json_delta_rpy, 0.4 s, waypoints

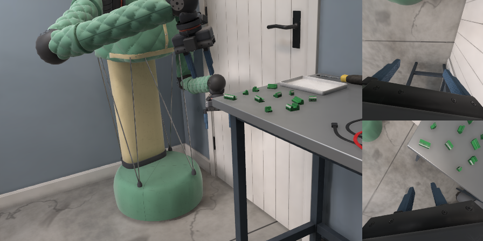R 909 -326 971, 7 20 -98, 79 59 18, 42. L 457 114 561, 23 -21 -95, 42 90 -10, 110. Camera 1732 -983 1204, -78 53 -34, 59 80 -9

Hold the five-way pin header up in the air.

{"right": {"position": {"x": 77.6, "y": 63.0, "z": -28.6}, "rotation": {"roll": 6.8, "pitch": 5.4, "yaw": -25.7}}, "left": {"position": {"x": 81.4, "y": -31.9, "z": 85.0}, "rotation": {"roll": -2.0, "pitch": -5.4, "yaw": -6.4}}}
